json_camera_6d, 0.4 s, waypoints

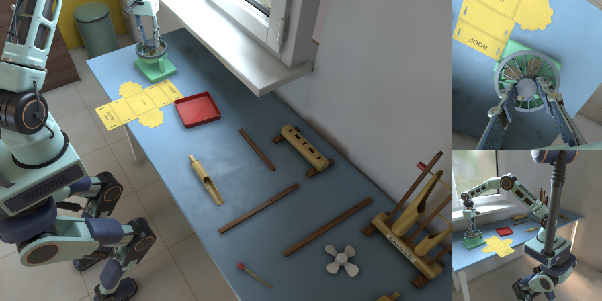R -294 -428 1341, 0 63 78, -97 -17 14, 38. Base. Camera 1632, 0 -63 -78
{"arm": {"position": [-0.294, -0.428, 1.341], "rotation": [-0.223, 0.760, -0.610, -0.975, -0.173, 0.140], "gripper": 0.038}, "base": [0.000, 0.000, 0.000]}

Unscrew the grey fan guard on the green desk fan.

{"arm": {"position": [-0.294, -0.428, 1.341], "rotation": [-0.223, 0.761, -0.609, -0.975, -0.172, 0.141], "gripper": 0.027}, "base": [0.000, 0.000, 0.000]}
